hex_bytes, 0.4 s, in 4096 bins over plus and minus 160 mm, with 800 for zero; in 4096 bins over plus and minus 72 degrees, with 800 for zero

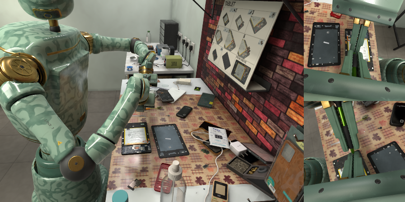R -34 426 716, 5 74 67, 100 1 -9, 1. L -32 405 743, -6 70 -71, -100 1 9, 10. Base. Camera 553, 1 48 88, 100 -1 0

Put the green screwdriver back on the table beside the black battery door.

7FA805806800800800FFF7FD8007FD800800800B9D800800800
